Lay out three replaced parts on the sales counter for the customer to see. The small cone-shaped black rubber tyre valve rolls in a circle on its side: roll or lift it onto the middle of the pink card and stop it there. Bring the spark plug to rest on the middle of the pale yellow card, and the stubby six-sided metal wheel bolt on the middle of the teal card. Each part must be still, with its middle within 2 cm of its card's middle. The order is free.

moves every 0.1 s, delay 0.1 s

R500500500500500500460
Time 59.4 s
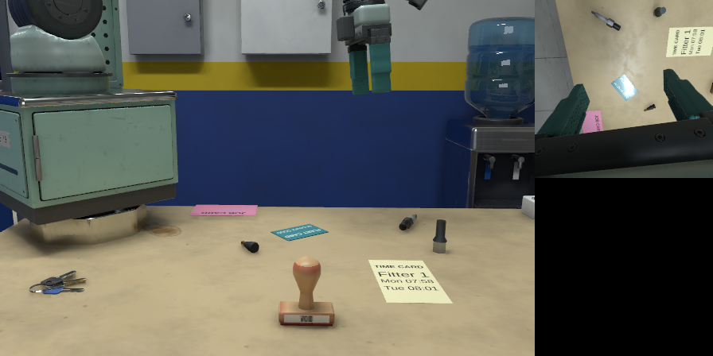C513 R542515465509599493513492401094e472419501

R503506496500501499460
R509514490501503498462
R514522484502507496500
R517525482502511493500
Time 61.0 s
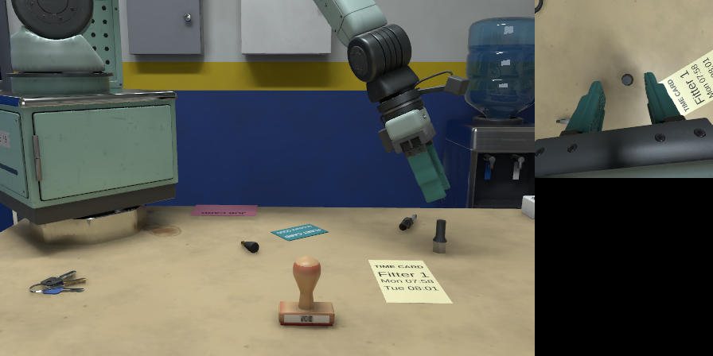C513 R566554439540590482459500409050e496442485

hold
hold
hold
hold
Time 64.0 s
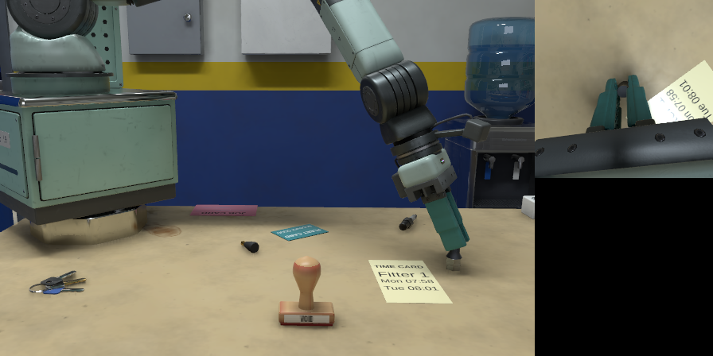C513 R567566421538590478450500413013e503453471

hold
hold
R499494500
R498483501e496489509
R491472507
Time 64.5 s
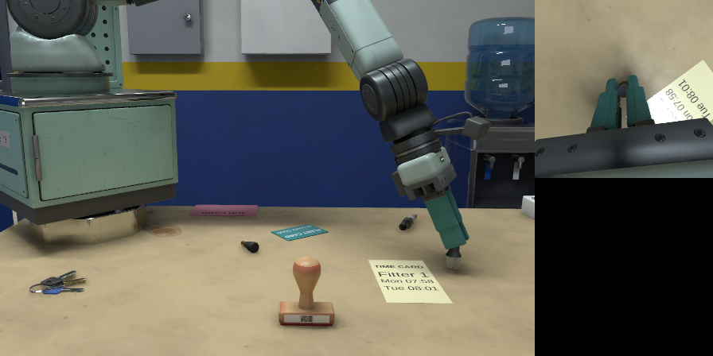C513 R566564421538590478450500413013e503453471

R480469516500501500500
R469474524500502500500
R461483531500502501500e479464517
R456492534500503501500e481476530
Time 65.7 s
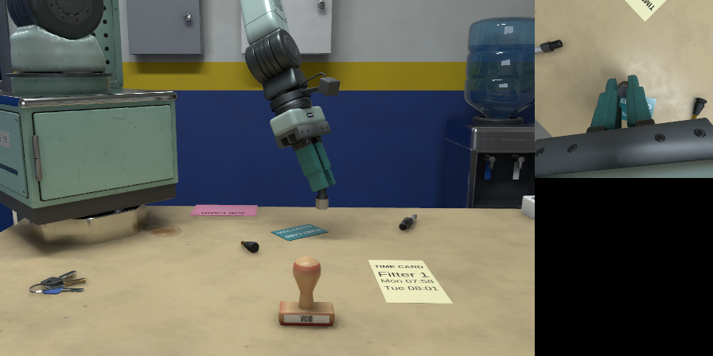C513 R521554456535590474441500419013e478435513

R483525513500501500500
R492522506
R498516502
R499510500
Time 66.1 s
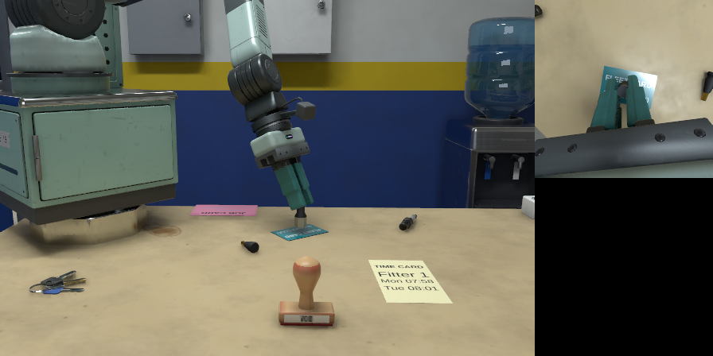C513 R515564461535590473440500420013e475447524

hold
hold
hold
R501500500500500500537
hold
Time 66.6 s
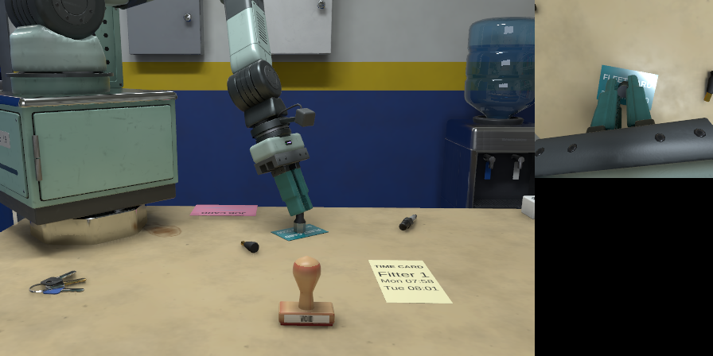C513 R514566461535590474440500420013e476450525

hold
hold
hold
hold
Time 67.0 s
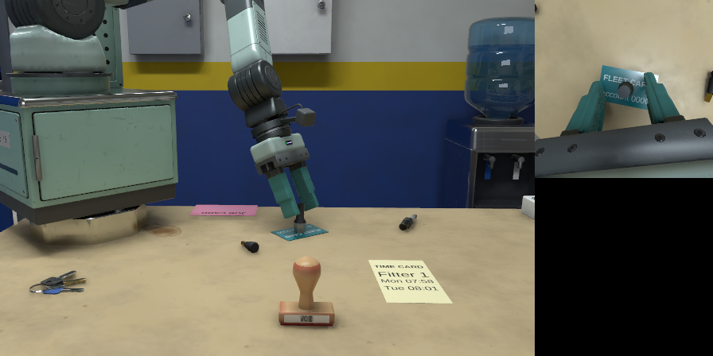C513 R515566461535590474440500420050e476450525

R500498500
R501489500e496489499
R504479500500499500500
R510474501500494500500
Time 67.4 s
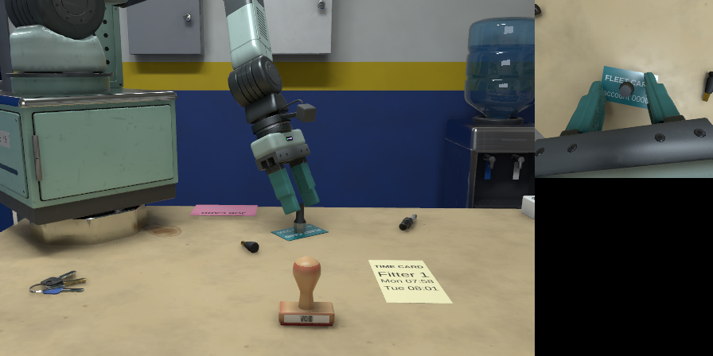C513 R515563461535590474440500420050e475448525

R516474502500488500500
R519481503500484500500
R519489503500482500500
R519495503500480499500
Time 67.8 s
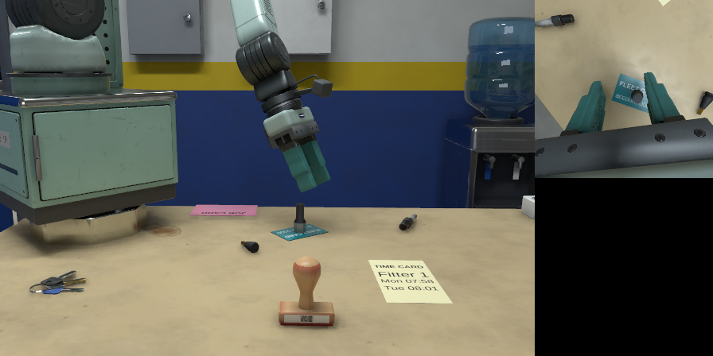C513 R521554462539590480455500411050e474438520

R519497503500480499500
R518498503500481499500
R518498503500481500500e509507495
R518499503500481500500
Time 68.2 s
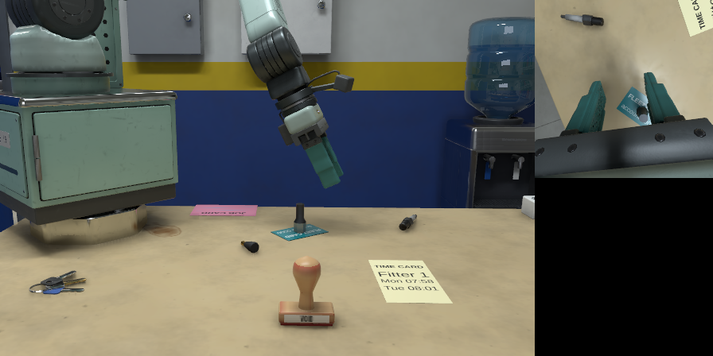C513 R529552463544589492481500402050e477440518

R518499503500481499500
R518499503500481499500
R518499503500481500500
R517500503500481500500
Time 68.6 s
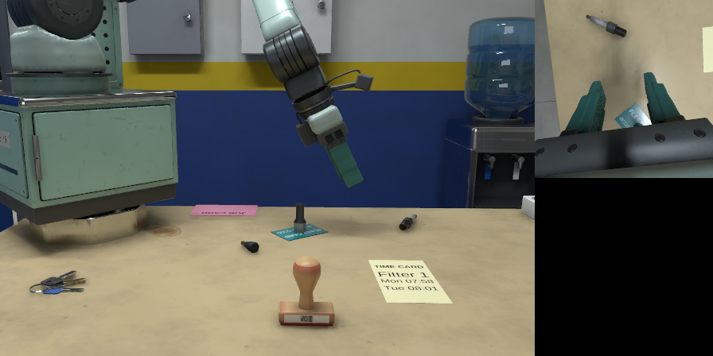C513 R537552465545589504509500400050e482443515

R517500503500481499500e512509490
R517500503501481499500e512510490
R517500503501481500500
R517500503500482500500
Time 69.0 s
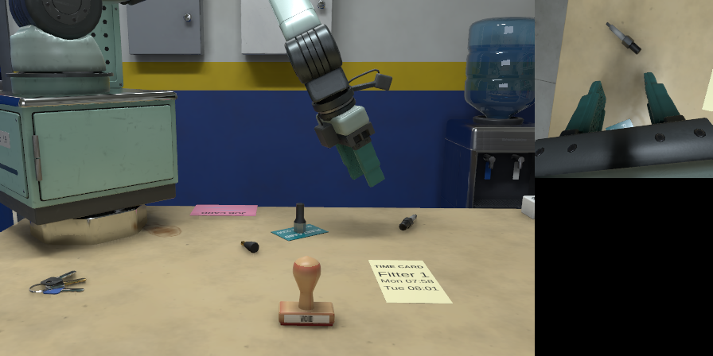C513 R544552466542589516536500407050e487446510

R517500504500481499500
R517501503501481499500
R516502502501481500500e512512486
R516502503500481500500e511514488
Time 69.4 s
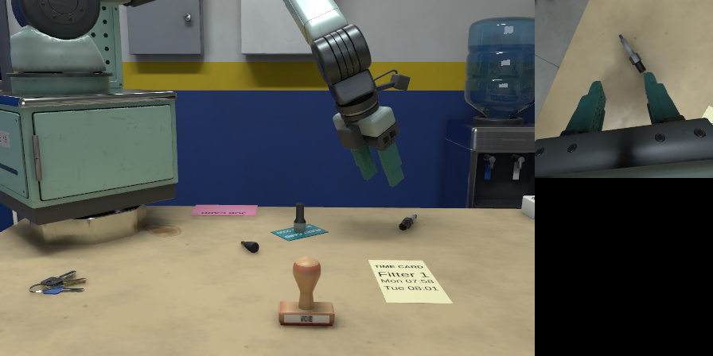C513 R551552467537589528560500420050e492449504

R516503503500481500500e511514487
R518505503501481499500e512515484
R519509503501482499500
R517518503500487499500
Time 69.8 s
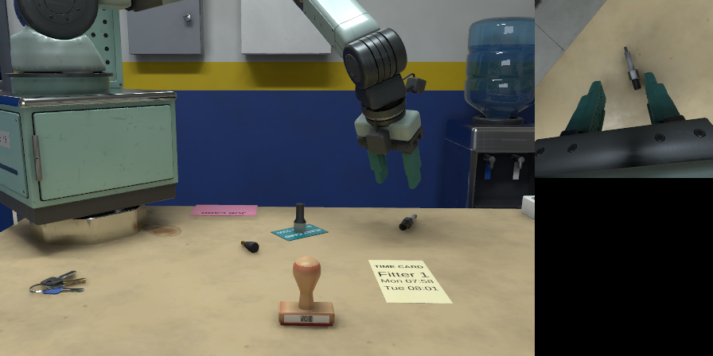C513 R558554468528588537579500439050e496455498

R513525501500493500500
R507519500
R503507500
hold
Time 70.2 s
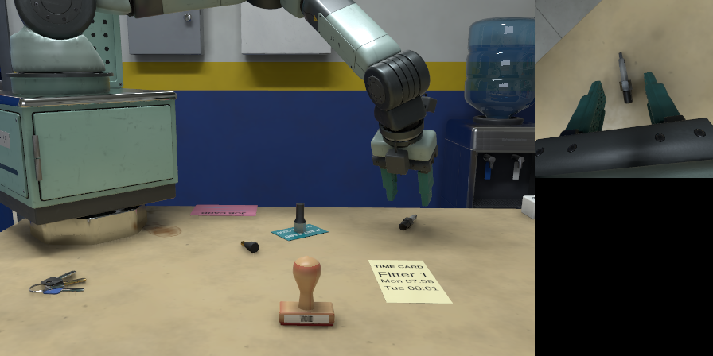C513 R562561469524588540585500447050e501463493

hold
R501508503
R502517506500499500500e502515502
R501522505e503519501
R501521503
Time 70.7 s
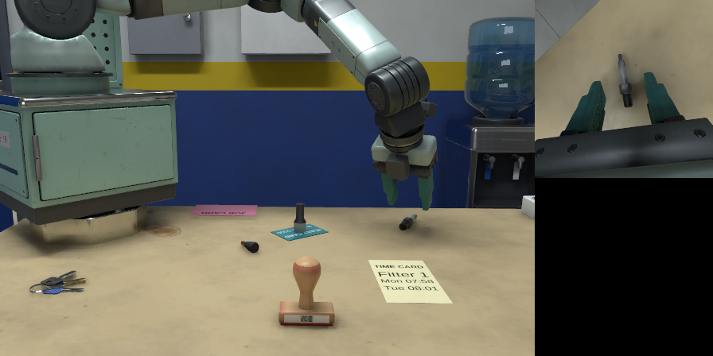C513 R563565470524588540585500447050e501466493

R501518501
R500513501
hold
R500502500
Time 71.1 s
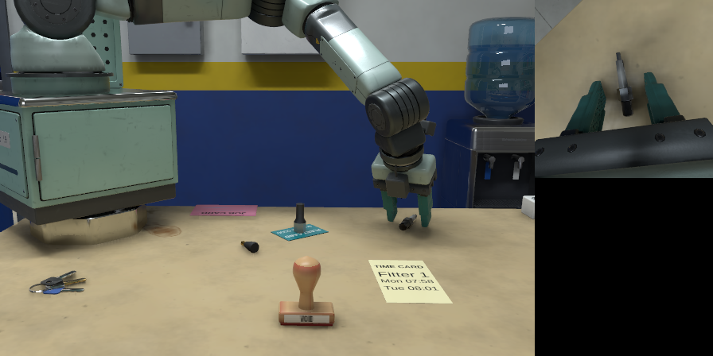C513 R563572471524588540585500448050e502471492

hold
hold
R500500500500499500460
R500500500500499500460
R500500500500500500463
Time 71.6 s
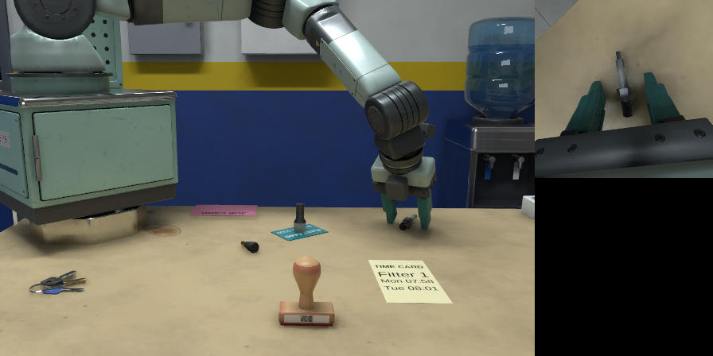C513 R563573471524588540585500448046e502471492

hold
hold
hold
R500498500
R499488498
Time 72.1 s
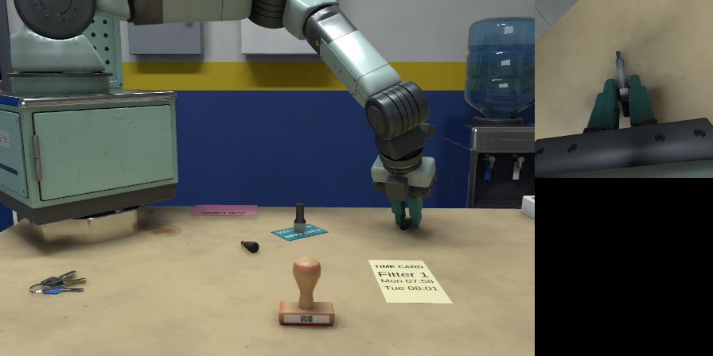C513 R563573471524588540585500448017e502471492

R498477494500501500500e497484503
R496471485500506500500e496479502
R494474476500512500500e497478499
R493483472500516500500e498482497
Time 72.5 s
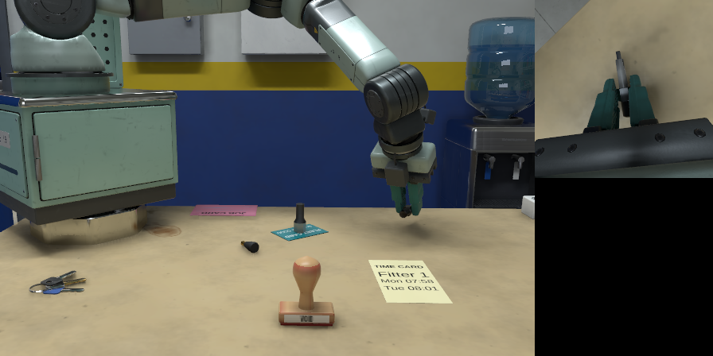C513 R562565468526588539584500445017e501466493

R493491472500519500500e499488497
R493496474500520500500e499491498
R493498474500519500500e499493497
R493498474500519500500e500495497
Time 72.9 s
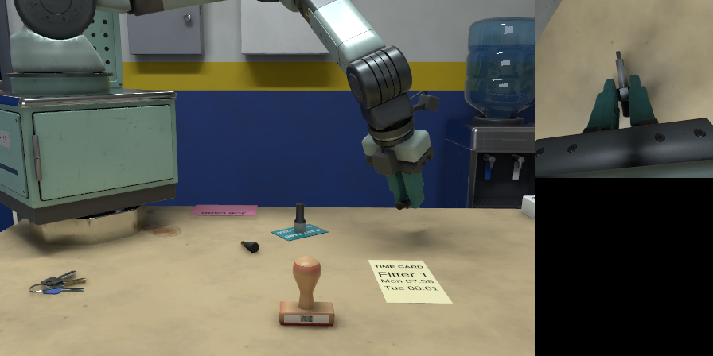C513 R559560457535588531567500426017e500460492

R493498472500520500500e500495497
R493499473500520500500e500496497
R492500472500520500500e500497496
R492500473500519500500
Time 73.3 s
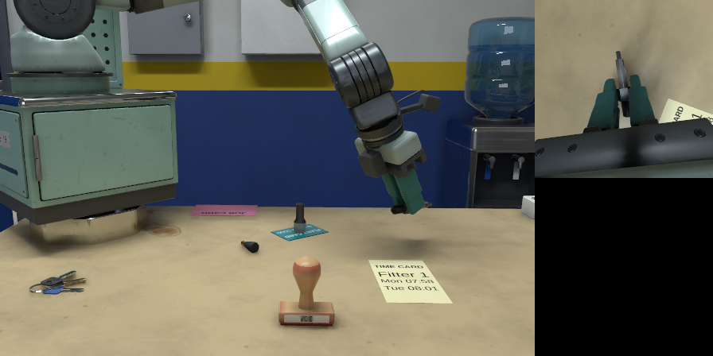C513 R556559445542588521543500410017e500458490

R492500473499519500500
R493500474499519500500
R493501474500519501500e501500496
R492502472500520500500e502502495
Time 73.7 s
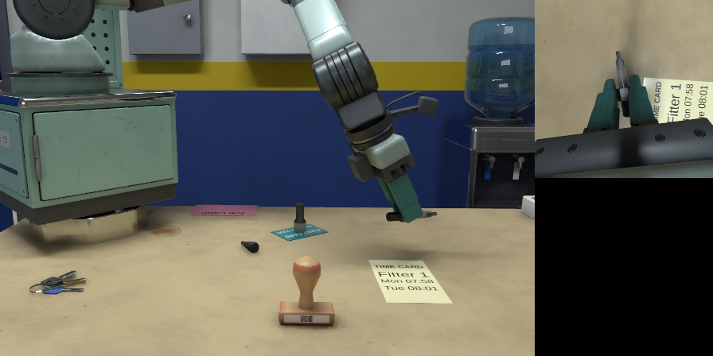C513 R553559434546588508517500401017e501456488

R491503472500520500500e502502495
R491503473500520500500e502502494
R492505474500519500500
R492510473499519500500
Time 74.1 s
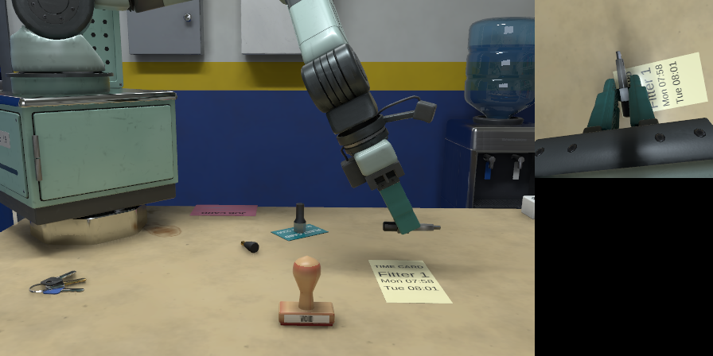C513 R550560423547588495489501401017e501457486

R491516474499518500500
R493522481500513500500
R496524488500507500500e506522494
R498520494e504519497
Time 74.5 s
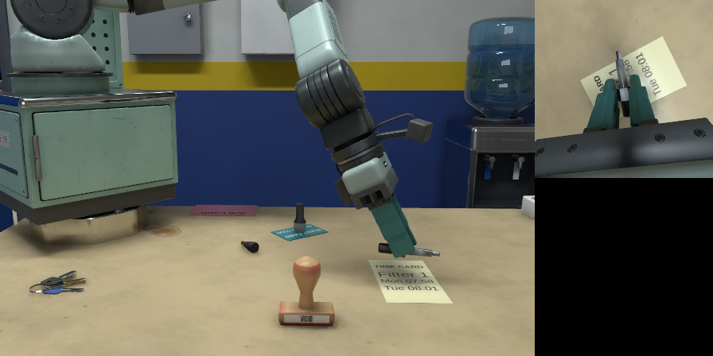C513 R546566413544588484465500406017e503461482

R499513499e502513499
R500507500e501506499
Re500503500
hold
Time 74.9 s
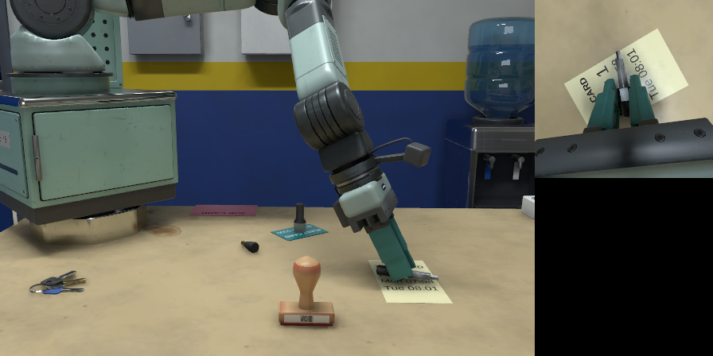C513 R546573412544588483463500407017e504467481

hold
R499501500500500500532
hold
hold
hold
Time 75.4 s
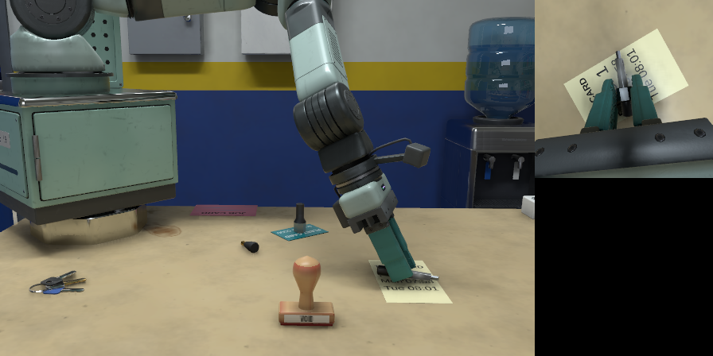C513 R546573412544588483463500407029e504467481

hold
hold
R500494500
R499484501
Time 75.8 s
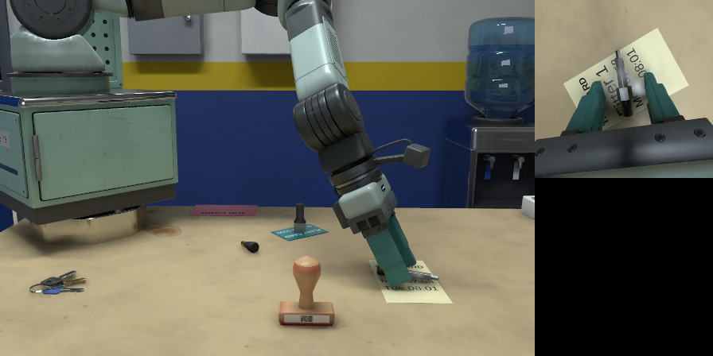C513 R546573412544588483463500407049e504467481

R493474504501502501500
R485468509501506502500e490467512
R475471513501510503500e487466518
R467482516502514504500e486470518
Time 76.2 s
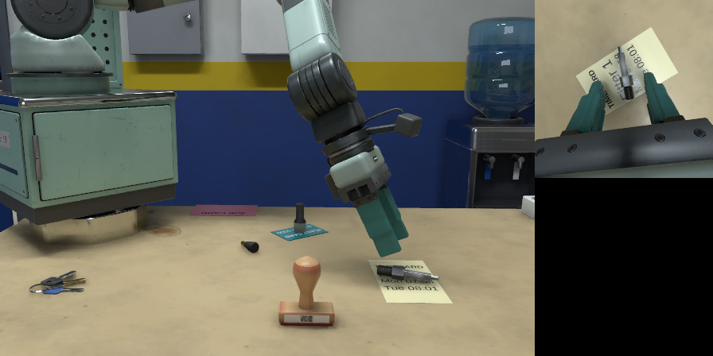C513 R542562414541589481458500409049e502458483

R462491518503516505500e486474515
R461496520503517505500e487477514
R461499520503517505500e487479511
R459500521504518505500e488480509
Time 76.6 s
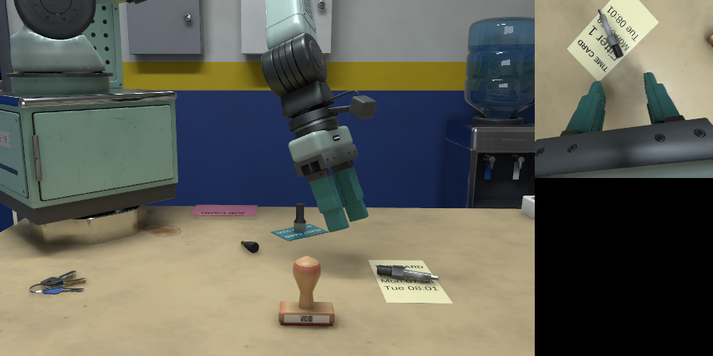C513 R526558422531592476439500421049e496447490

R460501520504518505500e489481506
R461501521505517505500e489482504
R459501522505517504500e490483503
R457503523505516504500e490486505
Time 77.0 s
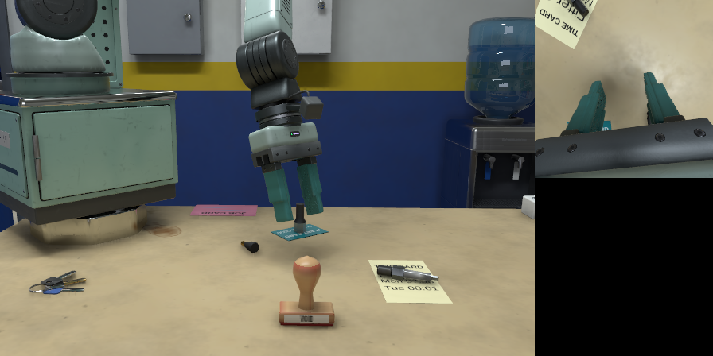C513 R509558430519595476421500439049e492439494

R462506520503513503500
R469511516
R479511511501502501500
hold
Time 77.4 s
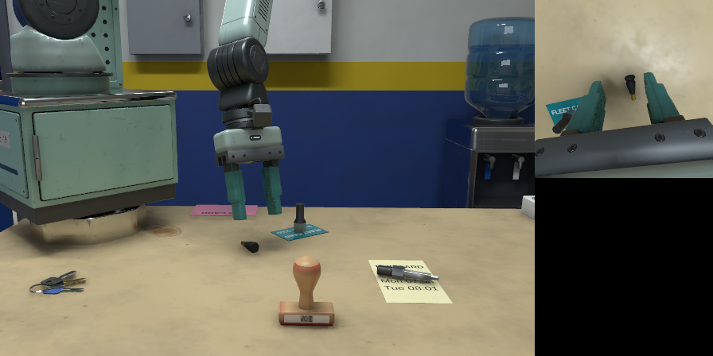C513 R495561438513597477413500451049e489438499

hold
R500500500500500500500
hold
hold
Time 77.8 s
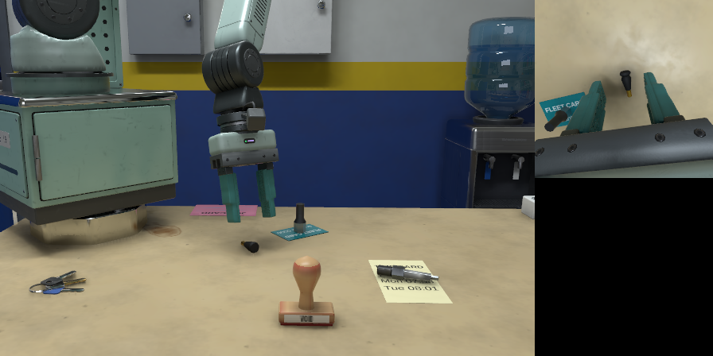C513 R494562439513597478413500451049e489440501

R500510498
R500519496
R500523496
R501520499
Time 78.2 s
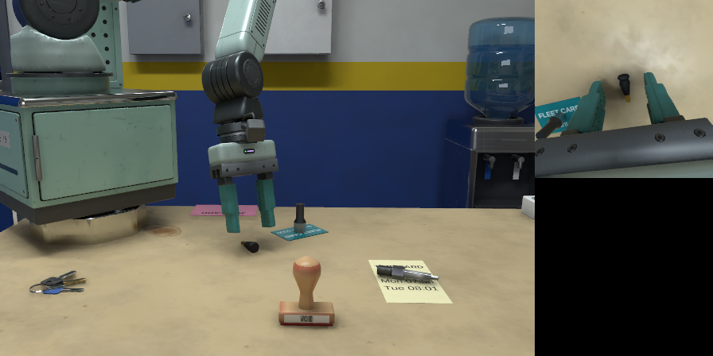C513 R494567438512597478413500451049e491445501

R500516500
R500512500
R500507500
hold
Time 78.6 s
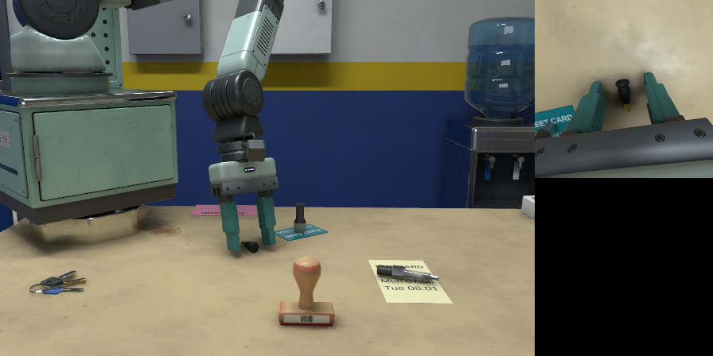C513 R494573438512597478413500451049e494453502

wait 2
R500500500500500500460
R500500500500500500460
R500500500500500500460
R500500500500500500466
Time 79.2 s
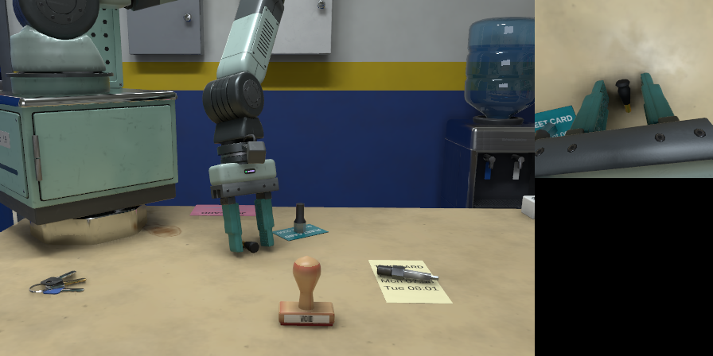C513 R494573438513597478413500451035e494454502

hold
hold
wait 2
Re501496495
Re504487481
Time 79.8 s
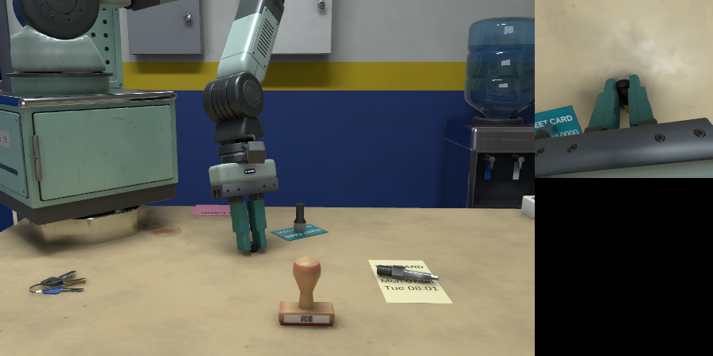C513 R494573438513597478413500451016e494454503

Re506479470
Re506478465
Re504481467
Re503484468
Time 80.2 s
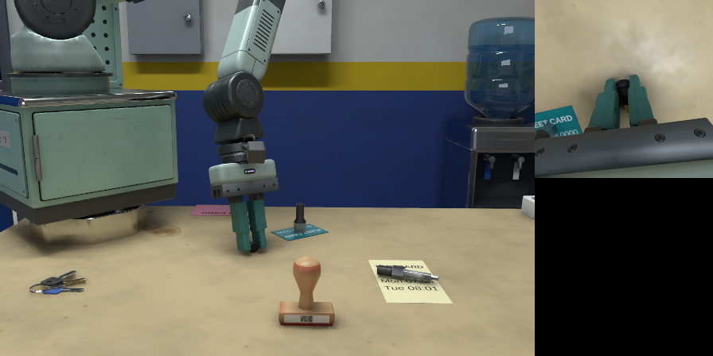C513 R494573438513597477413500451016e496447493

Re502486470
R500492501
R500480503
R502472514500499500500e480472517
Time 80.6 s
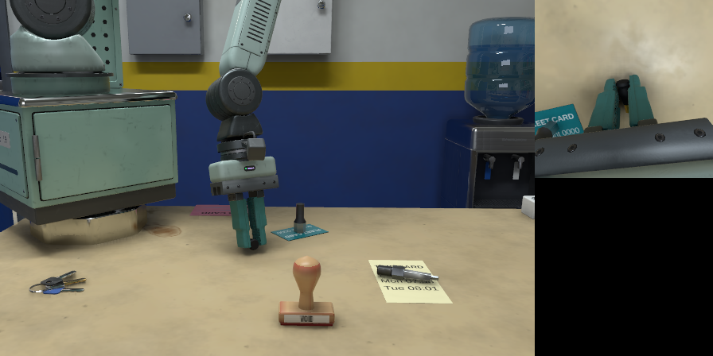C513 R494571438513597478413500451016e496441482

R505470528500497500500e472471534
R504476543500494500500e468478548
R501487552500493500500e468489552
R495495558500492500500e466497558
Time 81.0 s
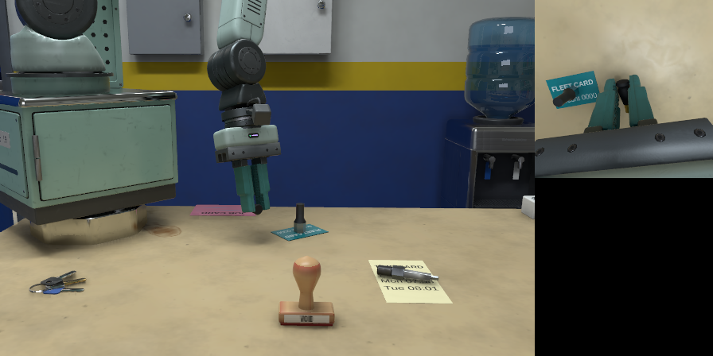C513 R495560451514597479416500446016e486429493

R490499557500492500500e465500552
R485501555500492500500e465499543
R480503555500492500500
R476509550500492500500
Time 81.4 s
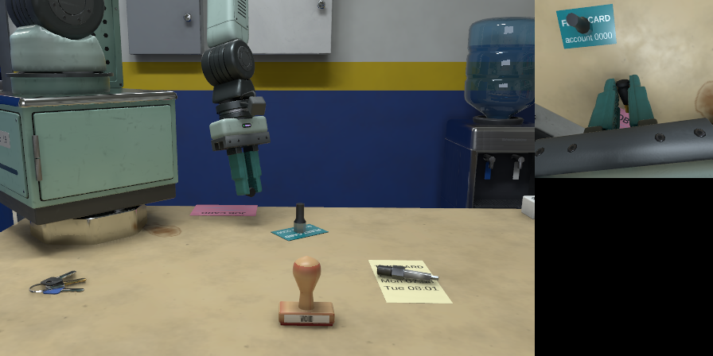C513 R491560474517597480422500437016e472428514

R474516544500492501500
R479522533500494501500e480521530
R487524519e495524520
R494522508e504522511
